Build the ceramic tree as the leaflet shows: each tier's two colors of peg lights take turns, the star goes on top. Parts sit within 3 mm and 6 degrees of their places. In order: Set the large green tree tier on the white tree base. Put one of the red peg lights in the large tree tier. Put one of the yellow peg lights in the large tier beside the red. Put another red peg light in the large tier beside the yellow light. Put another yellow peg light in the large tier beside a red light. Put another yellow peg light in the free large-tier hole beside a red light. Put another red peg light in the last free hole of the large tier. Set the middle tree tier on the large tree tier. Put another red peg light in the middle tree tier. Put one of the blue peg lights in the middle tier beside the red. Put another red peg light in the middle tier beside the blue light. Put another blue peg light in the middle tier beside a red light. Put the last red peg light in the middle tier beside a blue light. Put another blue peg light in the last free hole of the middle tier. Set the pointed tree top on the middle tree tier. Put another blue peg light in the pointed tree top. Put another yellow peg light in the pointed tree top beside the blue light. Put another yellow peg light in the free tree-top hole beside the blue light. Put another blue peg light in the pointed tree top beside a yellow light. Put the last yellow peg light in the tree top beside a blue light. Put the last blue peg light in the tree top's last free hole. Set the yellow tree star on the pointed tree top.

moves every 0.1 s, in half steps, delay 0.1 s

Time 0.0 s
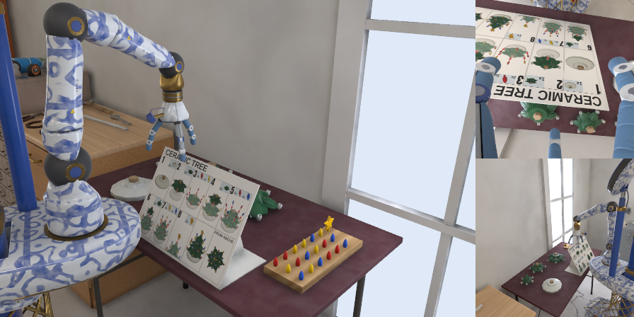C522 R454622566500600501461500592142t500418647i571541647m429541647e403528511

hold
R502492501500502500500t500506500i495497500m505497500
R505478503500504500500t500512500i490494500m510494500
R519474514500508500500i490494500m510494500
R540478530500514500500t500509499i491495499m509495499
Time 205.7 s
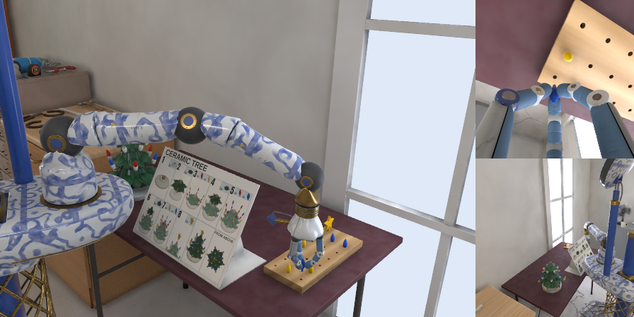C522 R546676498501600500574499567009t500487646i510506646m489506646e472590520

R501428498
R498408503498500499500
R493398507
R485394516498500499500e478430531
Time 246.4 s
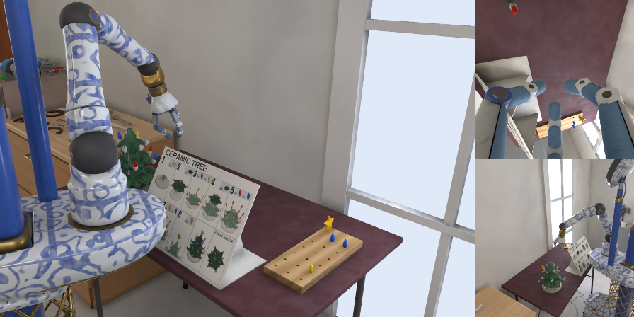C522 R452627611528595511594470516030t500477647i520512647m480512647e405528540

R598524454499500502500
R597526453499500502500
R597526453
R597526453499500502500
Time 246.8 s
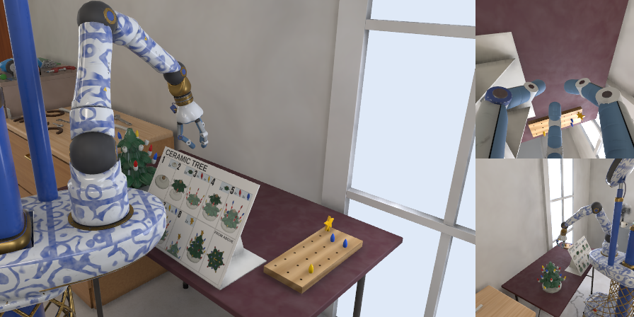C522 R474632601527596510595472516030t500477647i520512647m480512647e416528541

R597528453
R597530453497500501500
R595530451499500502500
R595530451499500502500
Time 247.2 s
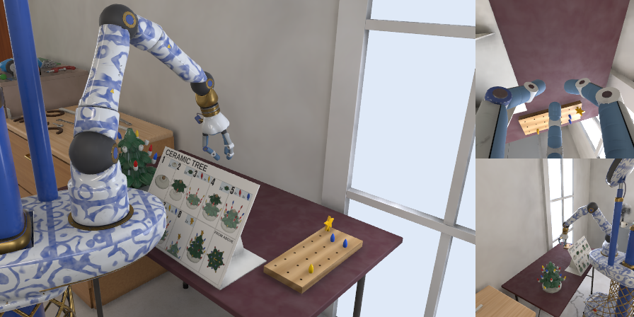C522 R496639590526596509595473517030t500477647i520512647m480512647e430531543

R595530451e566526509
R595532451499500502500e567530507
R593534450
R593536450
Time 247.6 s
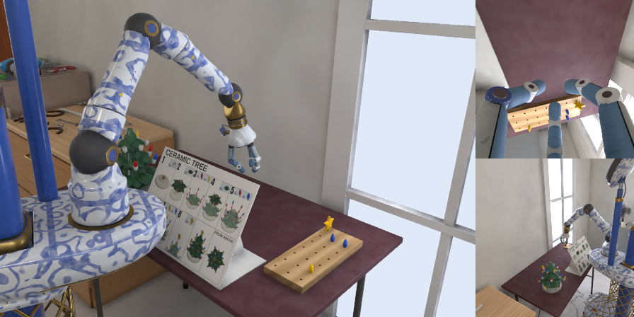C522 R514645581524597508595475517030t500477647i520512647m480512647e442536545

R593534450500500500500
R593534450499500502500
R593536450
R591538451
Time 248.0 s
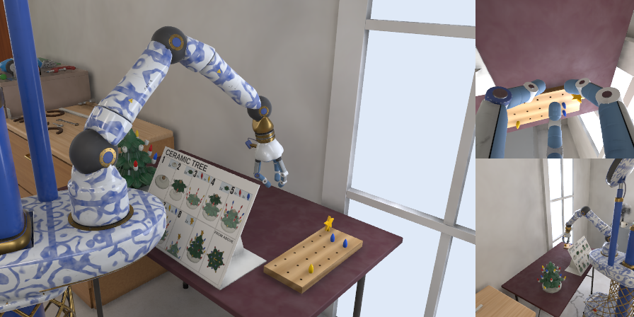C522 R537654569523597507596477517030t500477647i520512647m480512647e463547542

R591538451500500500500
R589538450
R590540448500502500500
R590542448
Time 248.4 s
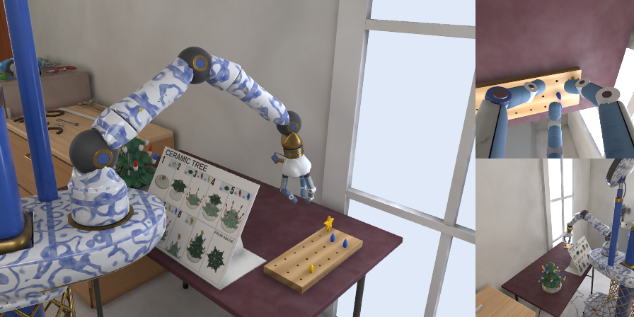C522 R557662558522597506596478517030t500477647i520512647m480512647e478561537

R588542447500500500500
R584544447
R577544450
R563540457
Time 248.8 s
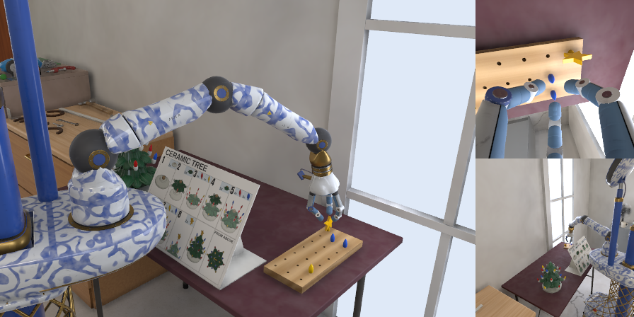C522 R574670548521598506596479517030t500477647i520512647m480512647e489575530

R547534464
R526526474
R511518483
R503510492
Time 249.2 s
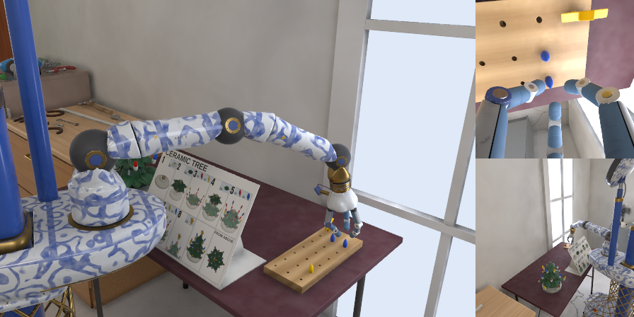C522 R585678540521598506596478517030t500477647i520512647m480512647e495592522

hold
hold
hold
hold
R500518500499500502500t500503500i497498500m503498500
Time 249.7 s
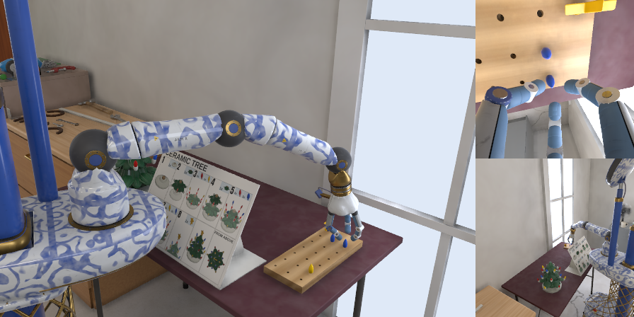C522 R585679539521597506596478517030t500477647i520512647m480512647e496593522

R497534501t500505500i495497500m505497500
R498536499499500502500t500505500
R500526500t500505500i495497500m505497500
R500516500t500505500i495497500m505497500
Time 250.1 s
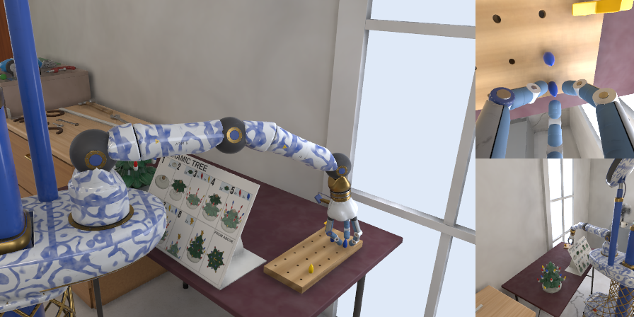C522 R585686539520598505596479517020t500482647i515509647m484509647e496600521

Rt500505500i495497500m505497500
Rt500505500i495497499m506497499
Rt500503500i497498499m506497499
Rt500502499i496498498m504498498
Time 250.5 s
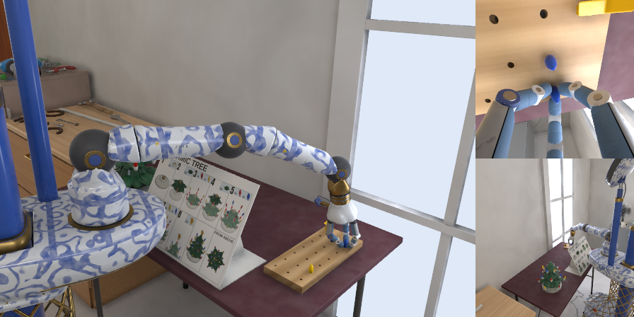C522 R585687539520598505596479517011t500487647i512507647m488507648e496600521

Rt500505497i492495495m507495495
Rt500508495i488493493m511493493
R500500500i488493493m512493493
R500492500t500508496
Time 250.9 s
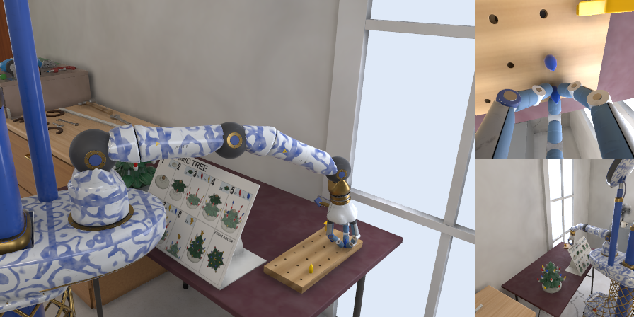C522 R585687539520598505596479517009t500488646i511506646m489506647e496600521

R500482500
R500464500m511494494
R500452500
R500466500
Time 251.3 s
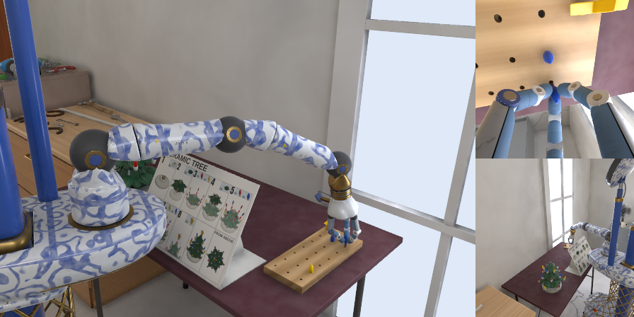C522 R585681539520598506596479517009t500488646i511506646m489506647e496597521

R500488500
hold
hold
hold
hold
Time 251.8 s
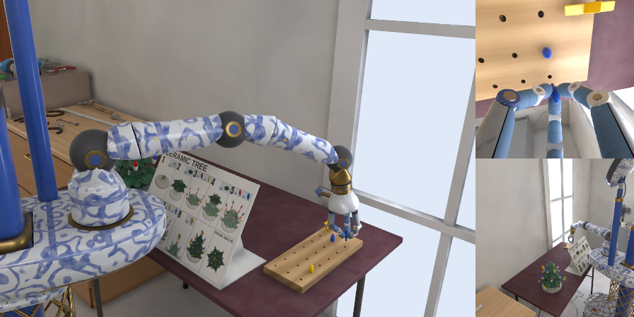C522 R585679539520598505596479517009t500488646i511506646m489506647e496593522

Re503496488
Re505494482
Re506496480
R500498504e504498479
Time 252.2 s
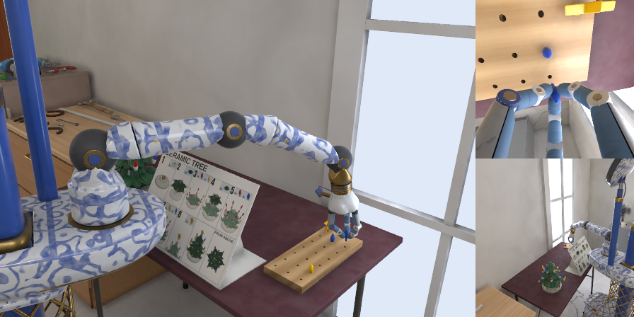C522 R585679539520598505596479517009t500488646i511506646m489506647e496593520

R504486512
R502474523
R490466538
R473456549503500499500
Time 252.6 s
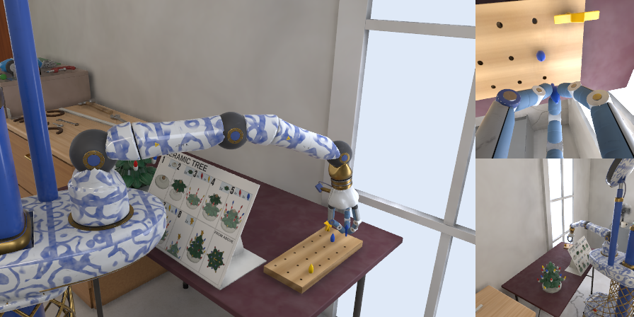C522 R585675543520598505596479517009t500488646i511506646m489506647e497593518

R449452558
R432452561503500499500
R422456562504500500500
R419458560504500500500
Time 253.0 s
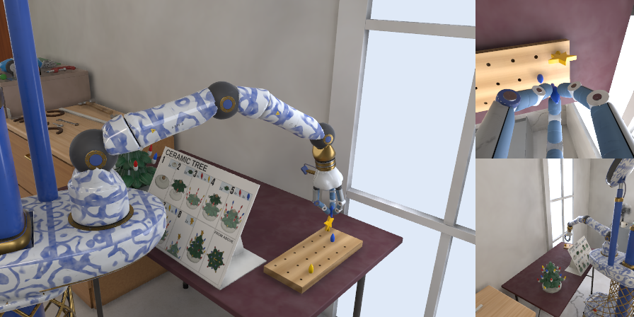C522 R573665555521597508596478517009t500488646i511506646m489506647e491575524

R415462555504500500500
R413464554504500500500
R412466553503500502500
R410468552505500503500
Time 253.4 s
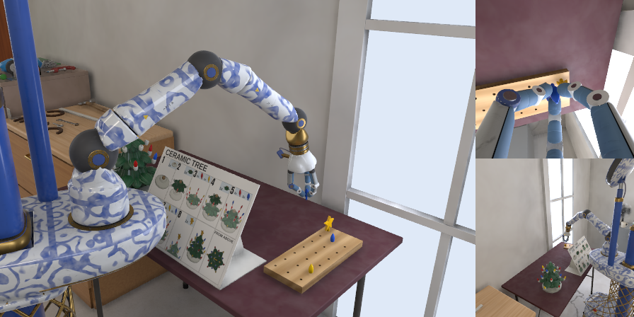C522 R554657568522597511596476516009t500488646i511506646m489506647e480556529

R410470552506500502500
R408470551504500500500i490493494
R407472550504500500500
R408474548504500500500
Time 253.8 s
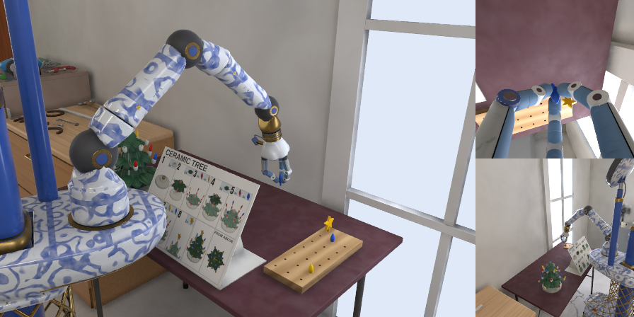C522 R534650579522596515596476515009t500488646i511506646m489506647e467544533

R408474548506500502500
R406474547506500502500
R407476545504498500500
R405476544504498500500
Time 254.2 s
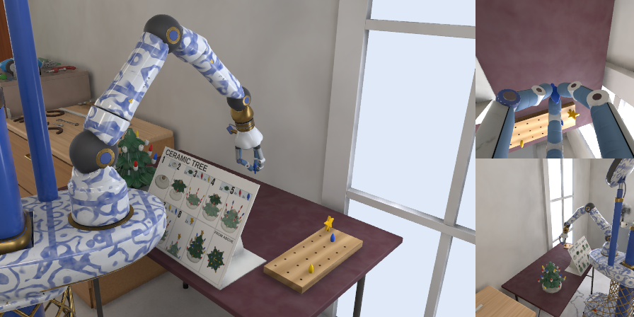C522 R511644590523595520596475514009t500488646i511506646m489506647e451534535

R405478544507500500500
R403478545507500500500
R403478545504500500500
R404480543504500500500
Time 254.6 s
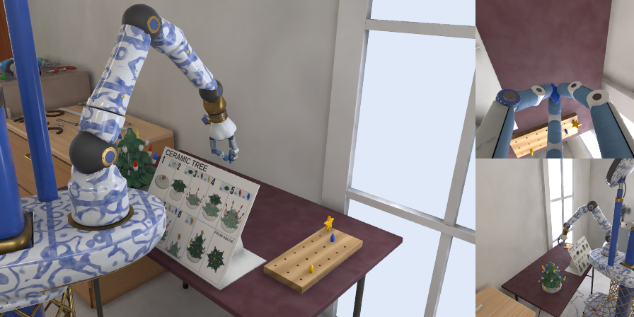C522 R492640599523594524596474513009t500488646i511506646m489506647e441529535

R405482541506500499500
R403482540507500500500
R400482541506500502500
R401482539504500500500
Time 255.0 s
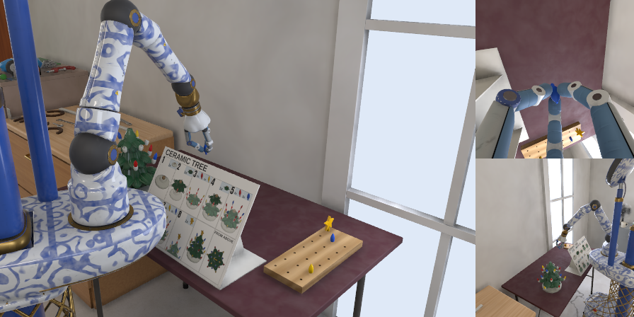C522 R471636608523593528596473511009t500488646i511506646m489506647e428526535

R401484539506500499500
R400486538506500499500
R398488537504500500500
R399488535504500500500
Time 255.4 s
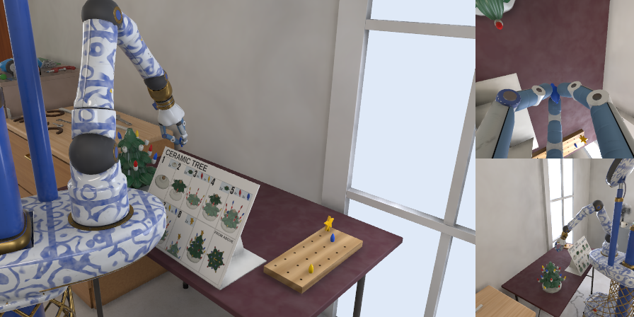C522 R449633616524592531595472510009t500488646i511506646m489506647e417525535

R399490533504498500500
R397494532506498499500
R396498529506500499500
R396500526504500500500
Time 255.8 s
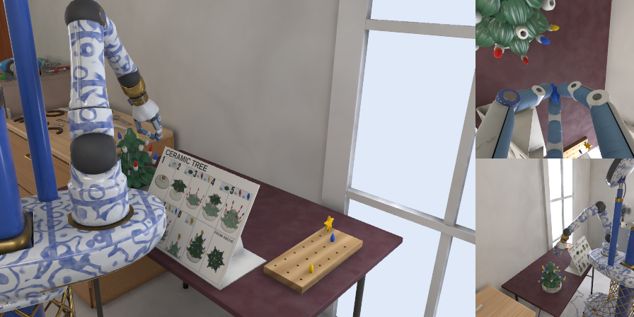C522 R426631623524591534595471510009t500488646i511506646m489506647e406526536

R398506518504500500500
R404510513
R421516502
R441520496502500501500
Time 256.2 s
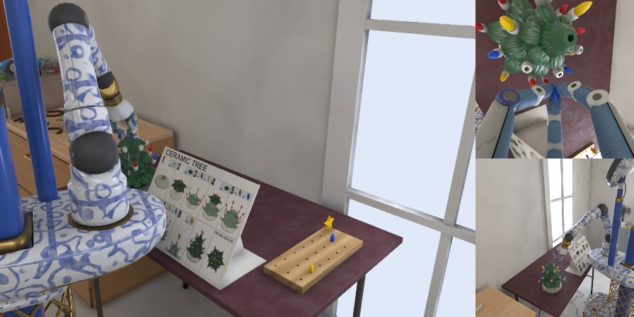C522 R404632627524590537595471509009t500488646i511506646m490506647e395529538

R463520491
R480514490502498501500
R493508493
R499502497500500500500
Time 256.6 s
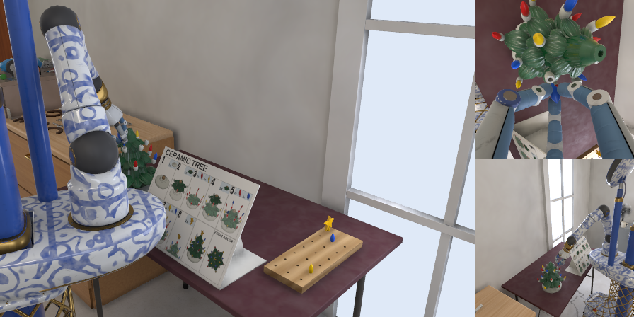C522 R397636625524590538595471509009t500488646i511506646m490506647e390531537

hold
hold
R501504503503500502500
R501512506506498506500
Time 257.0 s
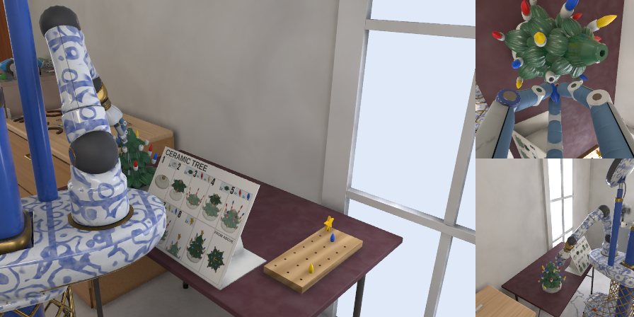C522 R397636625524590538595471509009t500488646i511506646m490506647e389531537

R504516505
R504516505
R501516506
R501514506
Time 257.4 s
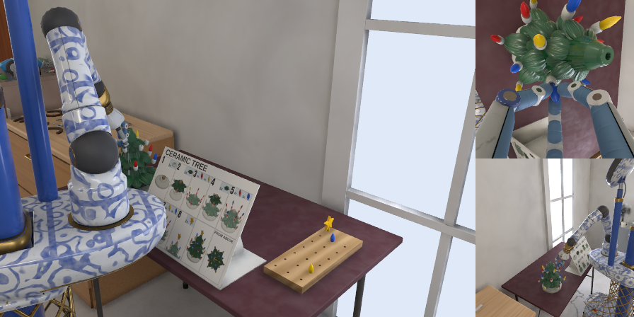C522 R398640626521589540596473509009t500488646i511506646m490506647e390532539

R501508503
hold
R500500500
hold
Rt500507497i492495496m508495496
Rt500502499i497498499m503498499
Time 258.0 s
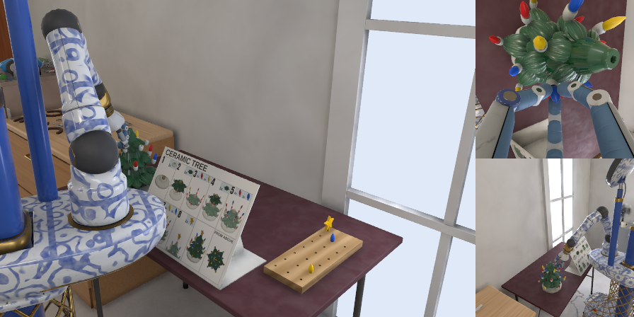C522 R398642627521589540596473509009t500488646i511506646m490506647e389533541

R500498500t500499500i501500500m499500500
Rt500499500i501501500m499501500
R501496498t500498500i502501500m498501500
R499496497t500498499i502501499m498501499
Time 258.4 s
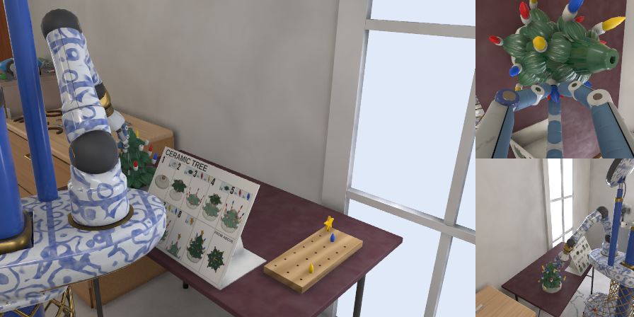C522 R398641627521589540596473509012t500486647i512507647m488507647e389533540

R499494497t500494500i505503500m495503500
R499488497t500493500i507504500m493504500
R500480493
R499470490t500496500
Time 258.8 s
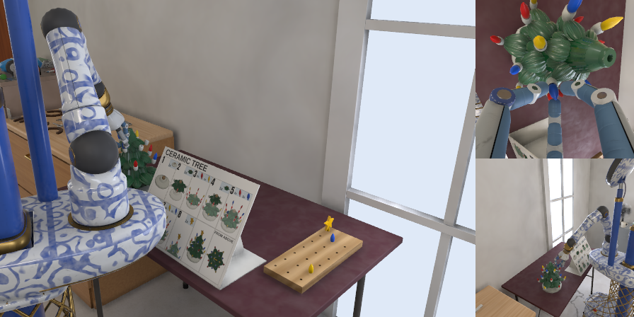C522 R397640627521589540596473509021t500481646i516509647m484509647e389532539

R499462490
R499474494
hold
hold
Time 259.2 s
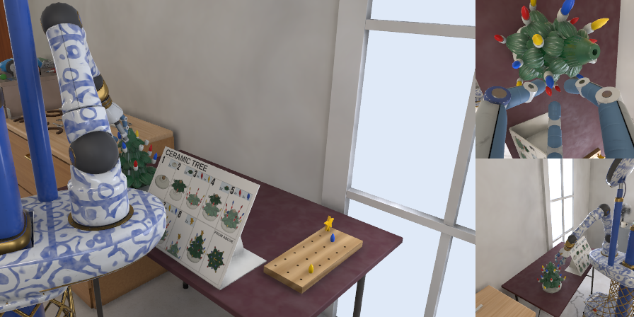C522 R397634625521589540596473509029t500477646i520511647m480511647e391529535

hold
R508486505
R520472510
R537460509
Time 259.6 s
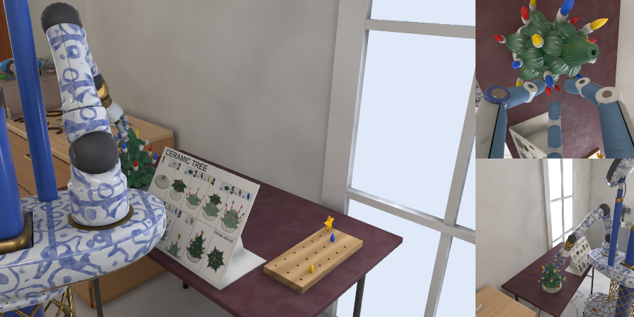C522 R398632626521589540596473509030t500477646i520511647m480511647e393528535

R556456502497500501500
R576458489496500502500
R592464475496500502500
R599474464496500502500
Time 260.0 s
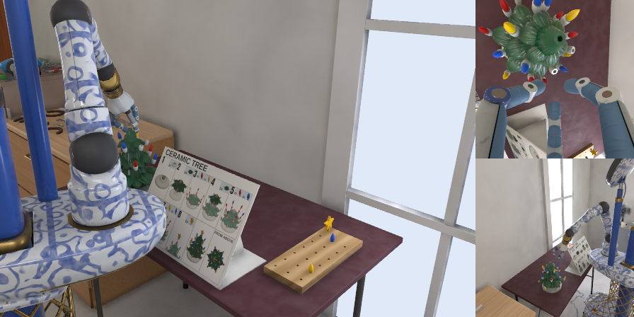C522 R412623625520590538596474509030t500477646i520511647m480511647e403524530

R599482456493500503500
R599490452493500503500
R597498448493500503500
R594502446493500503500
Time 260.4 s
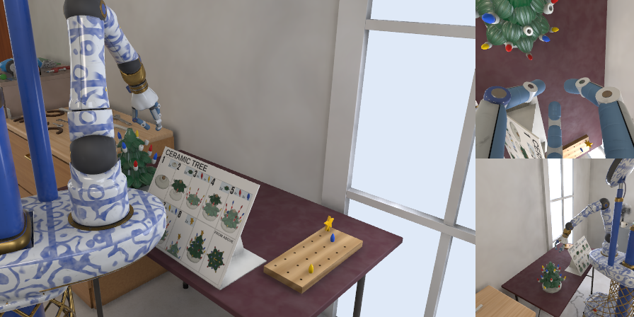C522 R431620617518592536597476511030t500477646i520511647m480511647e411521525

R594504446493500503500
R593508443493500503500
R593512440492500502500
R591512439492500502500
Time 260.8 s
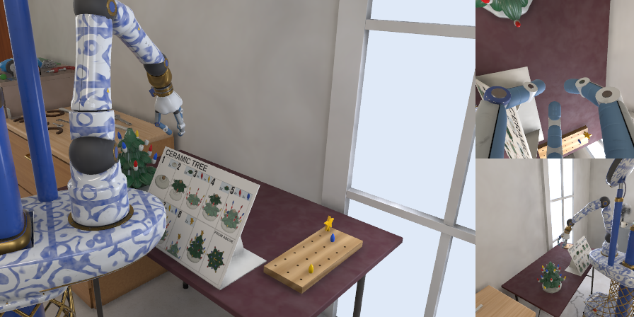C522 R455621603516594531597480512030t500477646i520511647m480511647e420519520

R589514438493500503500
R589516438493500503500
R589520438491500504500
R586522439491500504500
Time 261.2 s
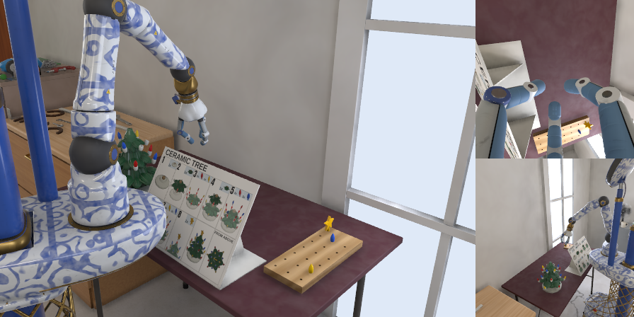C522 R472624591514595527597482513030t500477646i520511647m480511647e424519519

R585522438493500503500
R584522435493500503500
R584526435493500503500
R582528434491500504500
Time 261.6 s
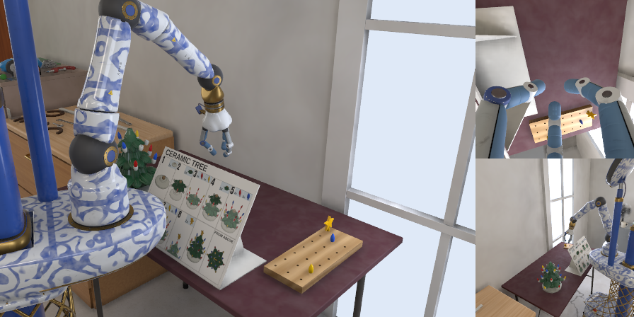C522 R491629577511597521598486514030t500477646i520511647m480511647e433521522

R582528434492500502500e548522521
R581530433493500503500
R579532432493500503500
R579534432493500503500
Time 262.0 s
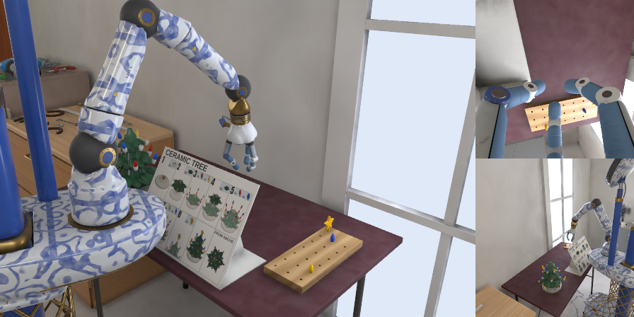C522 R509635563508598516598489515030t500477646i520511647m480511647e444526526

R576536432492500502500
R575538431492500502500
R573540430493500503500
R571542429494500501500
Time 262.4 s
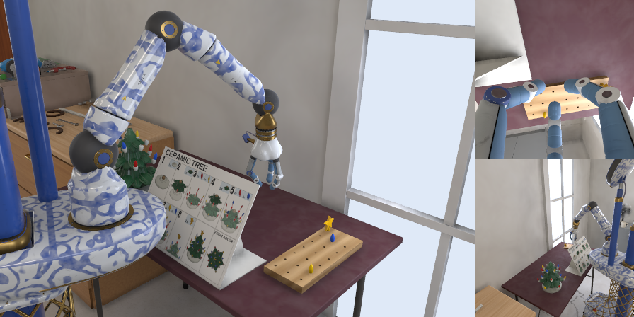C522 R526643548505599510598493516030t500477646i520511647m480511647e458534527

R570544428494500501500
R565548428494500501500
R562552428494500501500
R558556428494500501500
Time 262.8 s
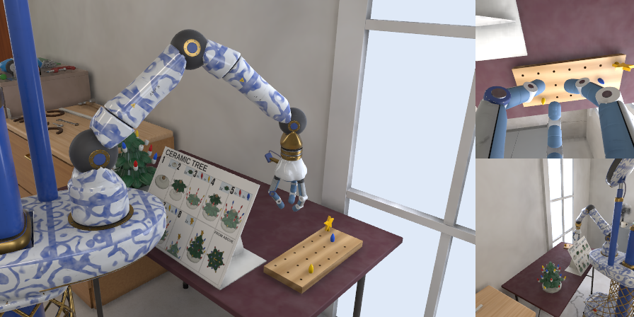C522 R542653532503600506599496517030t500477646i520511647m480511647e473545524

R551560428494500501500
R541566429496500500500
R530568434496500500500
R514562448e530546483
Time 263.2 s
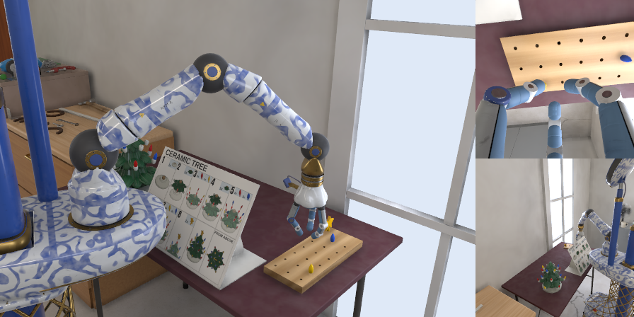C522 R554669514501600502599499517030t500477646i520511647m480511647e488561517

R501552461
R494536475498500499500
R494522484
R496512495
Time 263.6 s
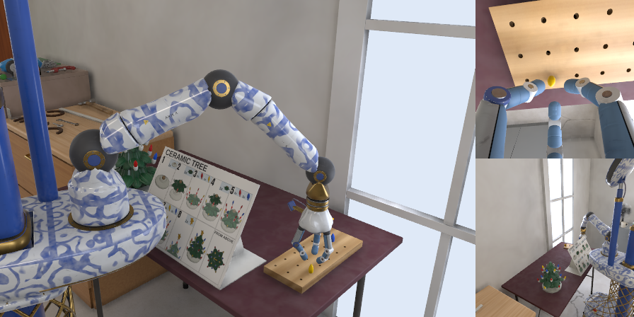C522 R555678507501600501599499517030t500477646i520511647m480511647e490566515

hold
hold
hold
hold
R498518499499498502500t500502501i497499500m503498500
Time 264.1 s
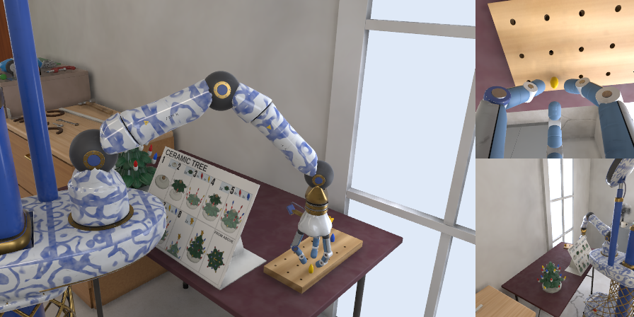C522 R554680506501600501599499517030t500477646i520511647m480511647e491566514

R497536501t500504501i495498500m505497500
R500536500t500505500
R500526500t500506500i495497500m505497500
R500514500t500506500i495497500m505497500
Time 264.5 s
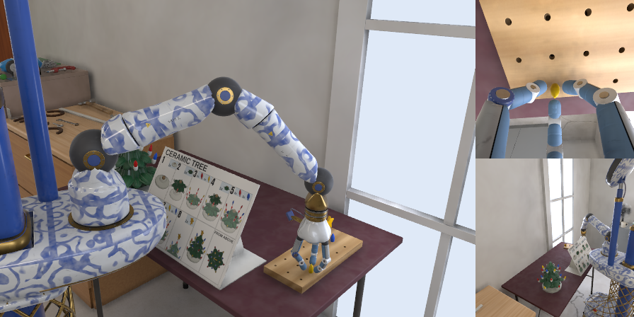C522 R554686506500600500598500518021t500481647i516510647m484509647e493571514

Rt500505500i495497500m505497500
Rt500506500i495497500m506497500
Rt500506499i495497499m506497499
Rt500503499i496498498m504498498
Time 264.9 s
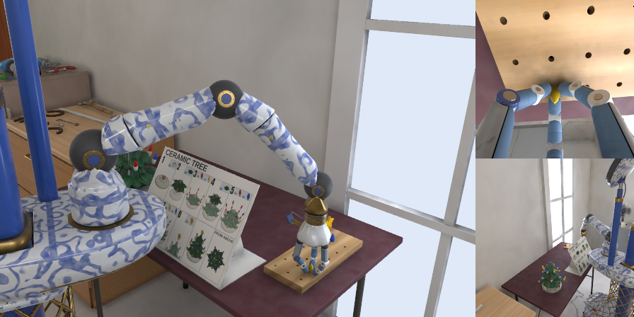C522 R554687506500600500598500518011t500487647i512507648m489506648e493572514

R500498500t500505497i492495495m508495495
R500492500t500508495i488493492m512493492
R500482500t500509495
R498464499
